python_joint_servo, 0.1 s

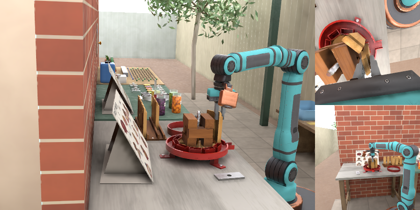R joints -27 -5 98 0 86 -59, 549 251 181, 0 0 -100, -100 7 0, 15. Camera 1168 1720 594, -22 -95 -23, -98 22 4
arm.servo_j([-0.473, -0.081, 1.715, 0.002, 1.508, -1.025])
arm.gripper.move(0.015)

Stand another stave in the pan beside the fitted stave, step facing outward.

arm.servo_j([-0.473, -0.080, 1.728, 0.002, 1.495, -1.026])
arm.gripper.move(0.000)
